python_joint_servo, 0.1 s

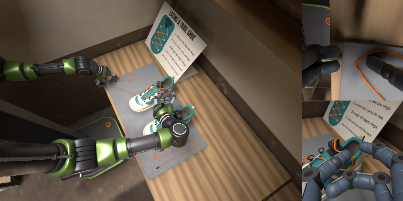R joints 14 8 79 67 -106 -10, 570 -119 185, 59 76 -27, 81 -54 23, 0, tips 0 -11 146, 12 18 147, -12 -21 98. L joints -11 -28 107 -11 -41 -163, 333 186 10, -2 0 -100, 100 1 -2, 34, tips 0 27 129, 12 -24 131, -12 -24 131. Torso joints 743. Base. Camera 356 -367 800, 19 36 -91, 88 -47 0
right.servo_j([0.252, 0.138, 1.377, 1.171, -1.853, -0.181])
right.gripper.move(0.000)
right.move_thumb(0.000, -0.011, 0.146)
right.move_index(0.012, 0.018, 0.147)
right.move_middle(-0.012, -0.021, 0.098)
left.servo_j([-0.189, -0.484, 1.868, -0.187, -0.720, -2.847])
left.gripper.move(0.034)
left.move_thumb(0.000, 0.027, 0.129)
left.move_index(0.012, -0.024, 0.131)
left.move_middle(-0.012, -0.024, 0.131)
torso.move(0.743)
base.move(0.000, 0.000, 0.000)

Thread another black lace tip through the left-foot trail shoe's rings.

right.move_middle(-0.012, -0.022, 0.097)
left.servo_j([-0.189, -0.485, 1.874, -0.186, -0.725, -2.849])
left.move_thumb(0.000, 0.026, 0.130)
left.move_index(0.012, -0.024, 0.132)
left.move_middle(-0.012, -0.025, 0.130)
